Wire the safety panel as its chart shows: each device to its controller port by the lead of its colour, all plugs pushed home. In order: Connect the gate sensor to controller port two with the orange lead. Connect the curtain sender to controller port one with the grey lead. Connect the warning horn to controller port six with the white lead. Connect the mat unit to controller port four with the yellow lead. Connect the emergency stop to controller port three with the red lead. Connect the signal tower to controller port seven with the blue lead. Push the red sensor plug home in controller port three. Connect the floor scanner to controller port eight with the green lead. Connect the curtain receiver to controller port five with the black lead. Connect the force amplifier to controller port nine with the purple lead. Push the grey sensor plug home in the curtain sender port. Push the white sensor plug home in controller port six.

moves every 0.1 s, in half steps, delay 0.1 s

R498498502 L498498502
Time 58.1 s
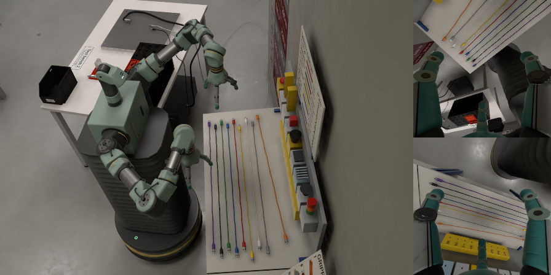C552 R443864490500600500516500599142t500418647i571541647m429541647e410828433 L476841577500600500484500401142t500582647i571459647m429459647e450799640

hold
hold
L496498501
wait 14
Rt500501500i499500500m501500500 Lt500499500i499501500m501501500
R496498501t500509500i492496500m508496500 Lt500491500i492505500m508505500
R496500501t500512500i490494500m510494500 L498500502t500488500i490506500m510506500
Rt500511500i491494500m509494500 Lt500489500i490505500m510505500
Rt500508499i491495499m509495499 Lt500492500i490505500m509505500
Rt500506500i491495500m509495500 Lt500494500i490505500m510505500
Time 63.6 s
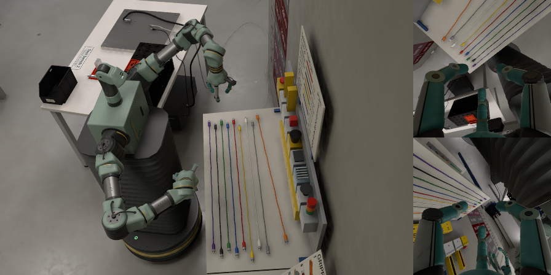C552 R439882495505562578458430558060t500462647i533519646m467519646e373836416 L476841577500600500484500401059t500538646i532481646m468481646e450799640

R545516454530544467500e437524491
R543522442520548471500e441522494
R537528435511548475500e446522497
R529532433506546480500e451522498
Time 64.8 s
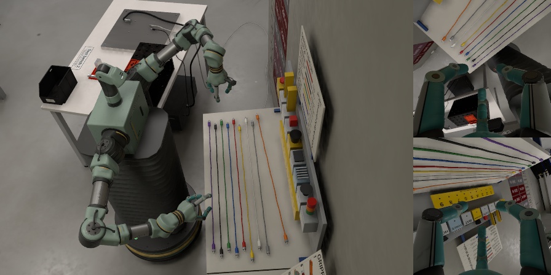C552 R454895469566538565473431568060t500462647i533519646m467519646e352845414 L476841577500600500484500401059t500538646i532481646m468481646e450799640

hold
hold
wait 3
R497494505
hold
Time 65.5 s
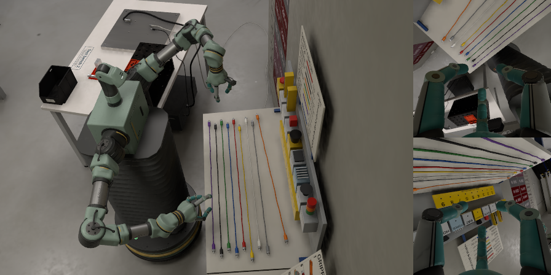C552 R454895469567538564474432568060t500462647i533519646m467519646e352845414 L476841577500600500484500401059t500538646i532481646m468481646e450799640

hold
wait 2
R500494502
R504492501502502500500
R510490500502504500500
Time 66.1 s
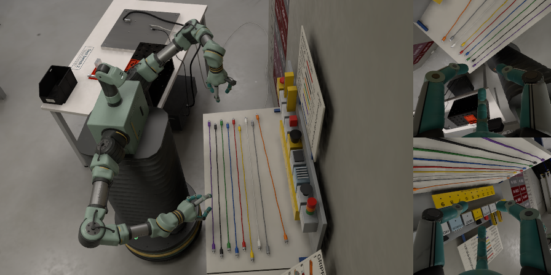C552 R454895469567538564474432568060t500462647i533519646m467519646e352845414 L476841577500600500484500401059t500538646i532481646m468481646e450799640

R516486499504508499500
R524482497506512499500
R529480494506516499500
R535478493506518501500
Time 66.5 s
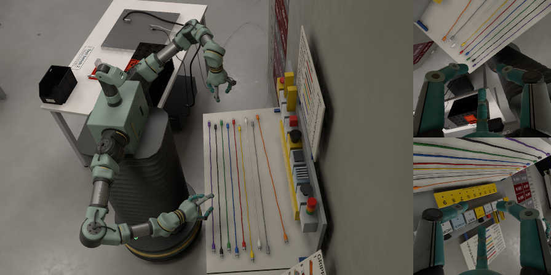C552 R458893468570536561477430567060t500462647i533519646m467519646e354844414 L476841577500600500484500401059t500538646i532481646m468481646e450799640

R539476490509522502500
R545474489511524504500
R546478486511528506500
R548482486510530508500
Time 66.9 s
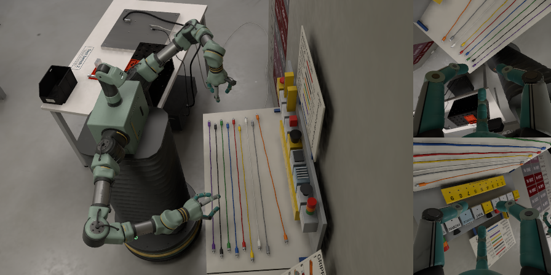C552 R466890466577534554487426566060t500462647i533519646m467519646e358843414 L476841577500600500484500401059t500538646i532481646m468481646e450799640

R548484484510532510500
R546490484509532514500e543482501
R543496483510532516500
R538506486509534523500
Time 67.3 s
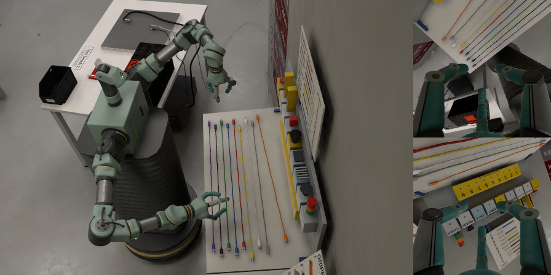C552 R474888462584536541504421562060t500462647i533519646m467519646e364840414 L476841577500600500484500401059t500538646i532481646m468481646e450799640

R534514487510536529500e546488505
R523520493509534531500e546488507
R514528499507530535500e549492508
R507532503504528538500e551488510
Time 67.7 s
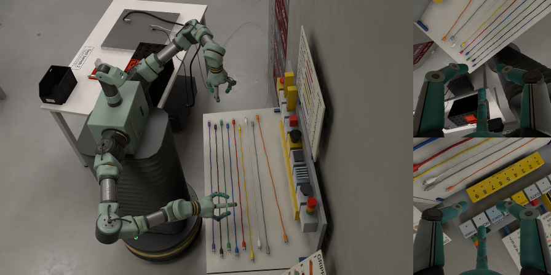C552 R480891459583549526530421554060t500462647i533519646m467519646e372838416 L476841577500600500484500401059t500538646i532481646m468481646e450799640

R501532506494524540500e560484514
R492532502480516543500e561478516
R484528499466508544500e563470519
R472524496459500546500e564466523
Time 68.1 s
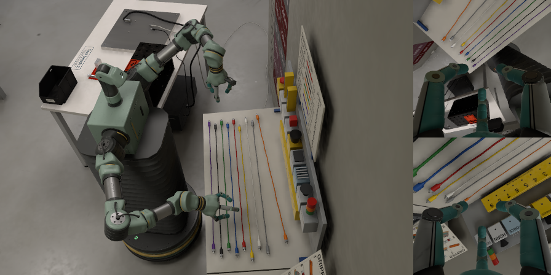C552 R480898459571569512555434552060t500462647i533519646m467519646e382835418 L476841577500600500484500401059t500538646i532481646m468481646e450799640

R463516498457494548500e565468525
R454510497457490550500e561466526
R451500498457486550500e559466528
R446494497457482550500e558464531
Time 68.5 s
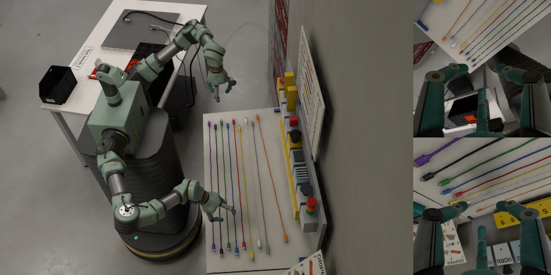C552 R473902457548587494567468567060t500462647i533519646m467519646e391829422 L476841577500600500484500401059t500538646i532481646m468481646e450799640

R445484499459478549500e554466532
R447476499461476549500e552464532
R449472499463474547500e547470531
R453466498466472544500e543470532
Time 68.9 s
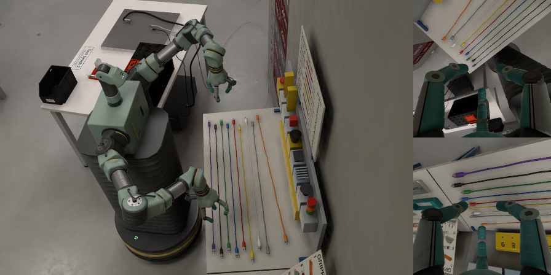C552 R463900456523594476561505579060t500462647i533519646m467519646e399823427 L476841577500600500484500401059t500538646i532481646m468481646e450799640

R454462497468472542500e540470533
R461460498472474541500e537470531
R465460497475476536500e533472530
R471460498478476533500e531478528
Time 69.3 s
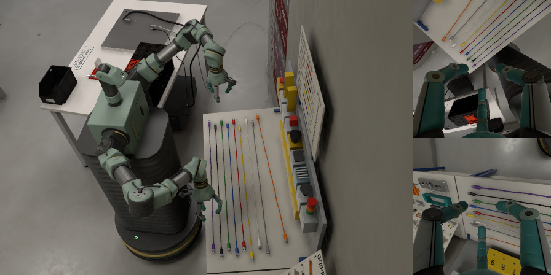C552 R455894455504592461542534584060t500462647i533519646m467519646e405818432 L476841577500600500484500401059t500538646i532481646m468481646e450799640

R475464499480478529500e525482523
R482466500483480526500e525486523
R486470501486484521500e523488522
R488474501489486517500e518490519
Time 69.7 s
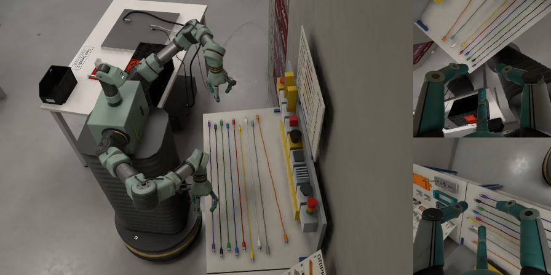C552 R451888454495587450523549584060t500462647i533519646m467519646e408815435 L476841577500600500484500401059t500538646i532481646m468481646e450799640

R490482500492490512500e513494512
R492488500496494509500
R496492501497496505500
hold
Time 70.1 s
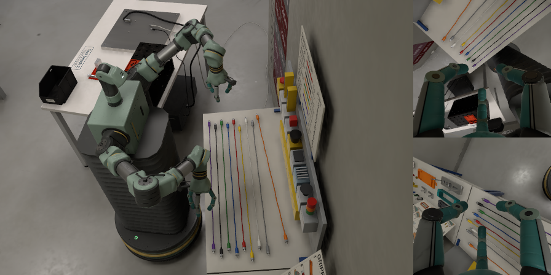C552 R449885454491584446514554583060t500462647i533519646m467519646e409813437 L476841577500600500484500401059t500538646i532481646m468481646e450799640

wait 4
R498498500
hold
hold
hold
L498500502
L497504505498498500500
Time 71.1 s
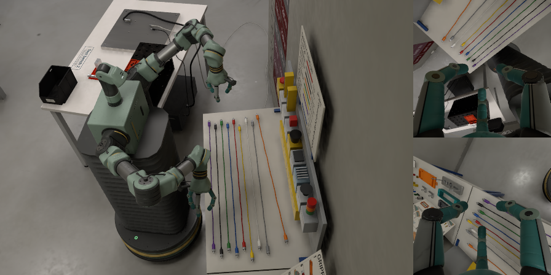C552 R449885454492584446513555583060t500462647i533519646m467519646e409813437 L476841577500600500484500401059t500538646i532481646m468481646e450799640

L498510509495494503500e499506513
L497516513491490504500e494506522
L497522515487486507500e492508528
L493526516485482507500e491512535
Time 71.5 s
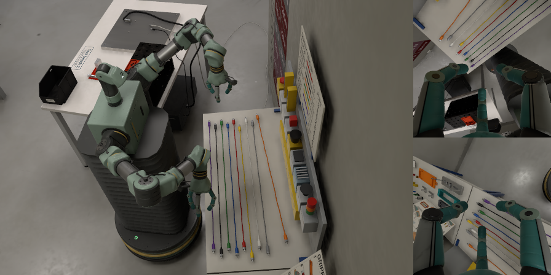C552 R449885454491584446513555583060t500462647i533519646m467519646e409813437 L476844578498600496489495401059t500538646i532481646m468481646e449800644

L491532516480478512500e488514541
L489536515477472515500e486516548
L484538514471466518500e483522555
L482538510468460523500e480524559
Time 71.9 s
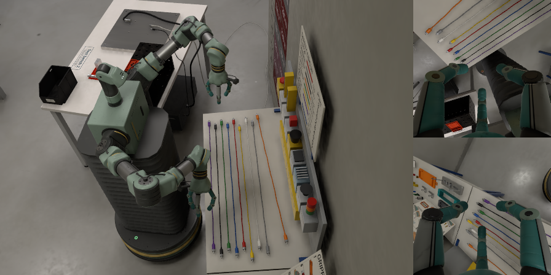C552 R449885454492584446513555583060t500462647i533519646m467519646e409813437 L474850580491598481506482402059t500538646i532481646m468481646e446803653

L477538507465454526500e475528565
L476534503462448533500e471530565
L476530501459442537500e467534568
L479522498456434542500e463538569
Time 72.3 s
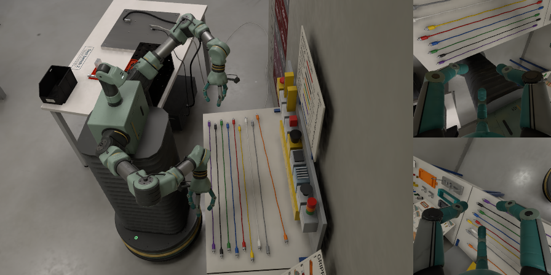C552 R449885454491584446513555583060t500462647i533519646m467519646e409813437 L470857580483588456540465415059t500538646i532481646m468481646e440807665

L485516499453428547500e460540570
L492510500452424553500e455542569
L503506504451420559500e454546565
L512504510452418563500e452546561
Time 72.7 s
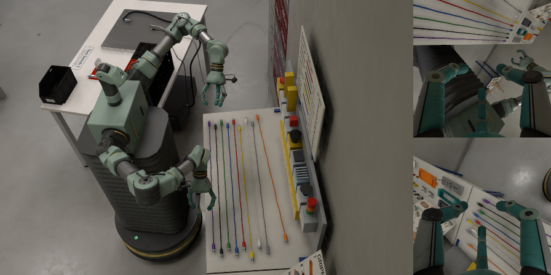C552 R449885454492584446513555583060t500462647i533519646m467519646e409813437 L469859579486566426582466454059t500538646i532481646m468481646e432814677

L520504518452416565500e449548558
L528506527455416567500e448548554
L532512536457418568500e447546550
L536520544459422568500e452546543
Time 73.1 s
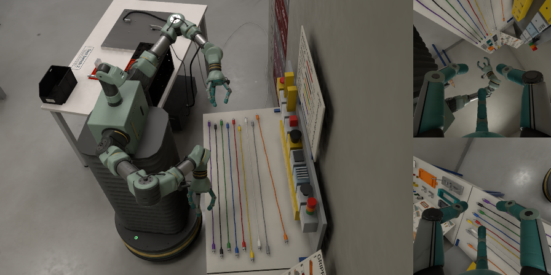C552 R449885454491584446513555583060t500462647i533519646m467519646e409813437 L474859583508540409600500509059t500538646i532481646m468481646e422823688

L535526550461426566500e451542539
L532534555464430563500
L526538556468436560500
L520540555473444555500
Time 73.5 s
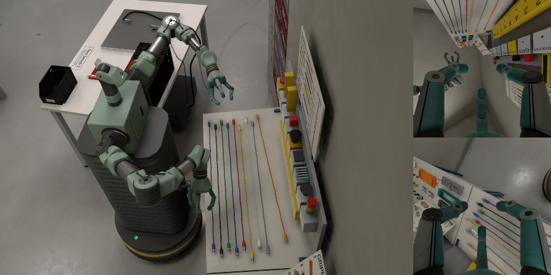C552 R449885454491584446513555583060t500462647i533519646m467519646e409813437 L481865592535528411578543544059t500538646i532481646m468481646e413830694

L515540550475450548500
L509538543480458539500
L503534534484466532500
L501526526489476525500
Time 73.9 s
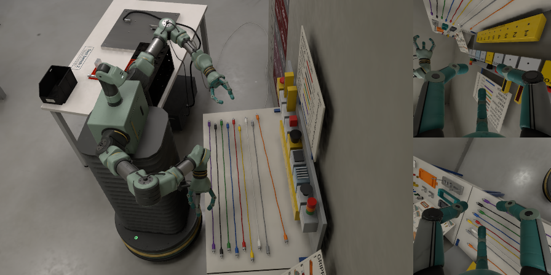C552 R449885454492584446513555582060t500462647i533519646m467519646e409813437 L484873601551527419549568554059t500538646i532481646m468481646e407836698

L499516516493484516500
L498504509
hold
L496496501500500500500
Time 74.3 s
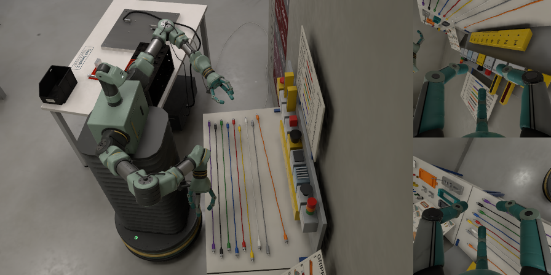C552 R450885454491584446513555582060t500462647i533519646m467519646e409813437 L485875603555529422541573555059t500538646i532481646m468481646e406837698

hold
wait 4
L498494498
hold
hold
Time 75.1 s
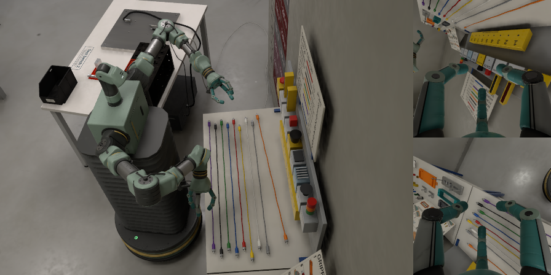C552 R449885454492584446513555582060t500462647i533519646m467519646e409813437 L485875603555529422541573555059t500538646i532481646m468481646e406837698

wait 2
L500496500500498500500
L504494501502496500500
L513494503504494499500
L521494504506490499500
